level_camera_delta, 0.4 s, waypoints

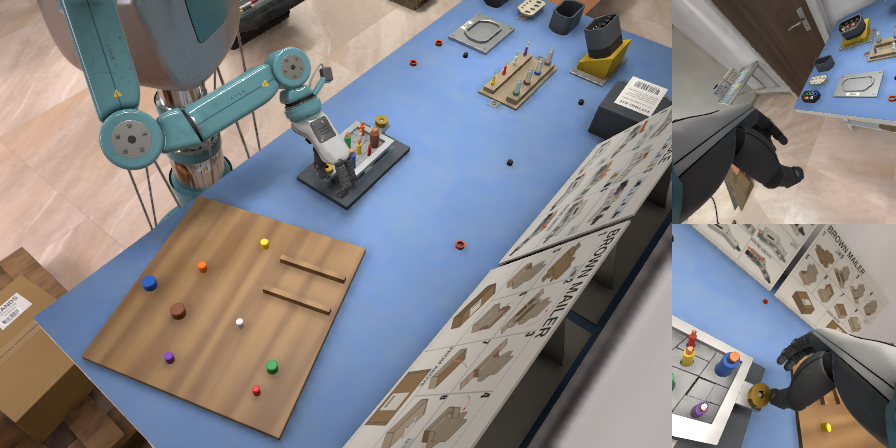R -8 788 746, 0 100 0, 61 0 -79, 39, tips 12 23 124, 24 77 126, 7 77 125. L 103 610 1516, 0 100 0, -95 0 -31, 26, tips 15 -18 124, 15 -75 125, 7 -43 74. Base. Camera 858, 0 78 63, 100 0 0

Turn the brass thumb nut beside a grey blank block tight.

R499501522500500500510t502489501i500500500m500500500 L500500500500500500500 B500500500
